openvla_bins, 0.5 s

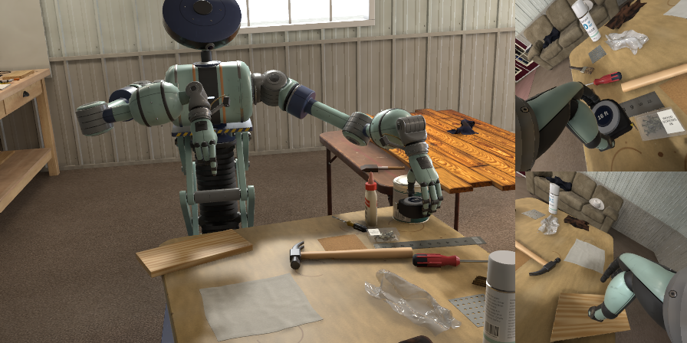R -121 -11 1656, 17 94 28, 4 28 -96, 37, tips 15 11 124, 15 82 125, 6 44 74, -10 41 66. L 450 90 1662, 2 89 45, -29 -43 85, 67, tips 15 -8 124, 21 -90 125, 4 -90 125, -12 -83 122. Camera 1411, -6 -95 -30

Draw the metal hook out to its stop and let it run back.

102 157 130 127 145 103 39 128 137 128 128 119 128 128 128 128 128 128 128 36 137 117 126 103 121 138 128 129 128 128 128 128 128 128 128 128 128 128
